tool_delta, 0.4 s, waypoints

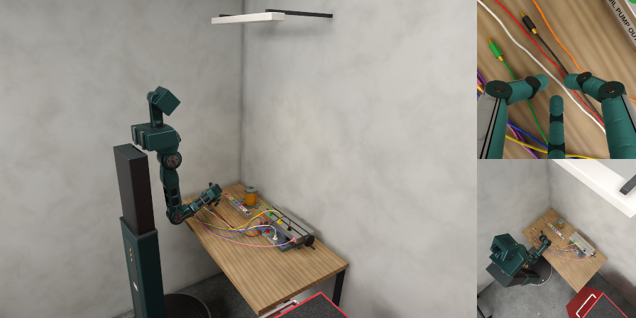R -152 1019 1703, 12 88 46, 84 16 -52, 24, tips 0 -20 153, 17 10 153, -18 10 153. Base. Camera 1940, 1 37 93, 100 -2 0

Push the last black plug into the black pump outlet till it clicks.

R525467511540489541501t500501500i500500500m500500500 B500500500
